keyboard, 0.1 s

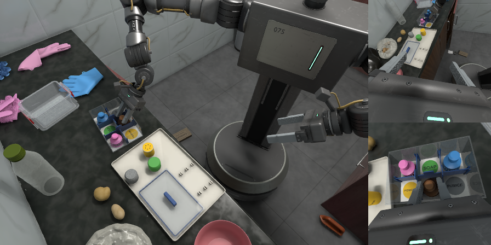R -260 800 601, -52 74 -44, -65 0 76, 35. L 266 565 381, -77 59 24, 53 38 76, 110. Camera 848, 0 81 58, 100 0 0

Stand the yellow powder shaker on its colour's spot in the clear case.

R> r9
